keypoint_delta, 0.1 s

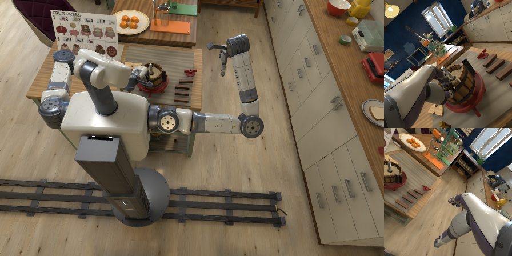R 203 737 800, 0 100 0, 1 0 100, 96, tips 15 -12 123, 21 106 124, 4 106 125, -13 107 122, -28 104 102. L -193 989 919, 11 93 35, -21 37 -91, 3, tips 15 -38 124, 23 -56 126, 7 -56 125, -10 -43 56, -22 -41 51. Base. Camera 2023, 7 86 51, 100 -8 0

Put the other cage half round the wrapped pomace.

R500500499 L500500500501497505499500497t503480492i497513495m498510495r500500500l501501501 B500500500
